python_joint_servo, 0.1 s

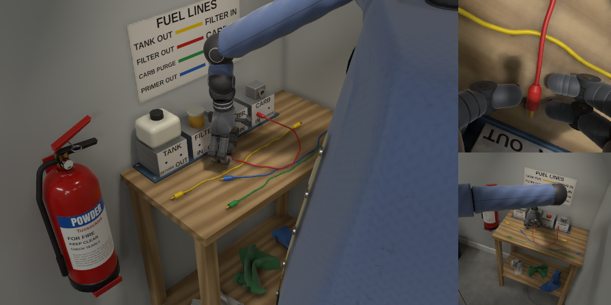R joints 77 76 -108 87 -60 -3 11, 593 -735 13, -1 -1 -100, -1 100 -1, 23, tips 0 -24 158, 15 22 160, -15 22 160. Torso joints 893. Base. Camera 64 424 919, 34 -75 -57, -92 -39 -4
arm.servo_j([1.340, 1.327, -1.888, 1.525, -1.041, -0.045, 0.185])
arm.gripper.move(0.023)
arm.move_thumb(0.000, -0.024, 0.158)
arm.move_index(0.015, 0.022, 0.160)
arm.move_middle(-0.015, 0.022, 0.160)
torso.move(0.893)
base.move(0.000, 0.000, 0.000)

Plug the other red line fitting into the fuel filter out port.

arm.servo_j([1.326, 1.320, -1.890, 1.517, -1.022, -0.047, 0.182])
arm.gripper.move(0.024)
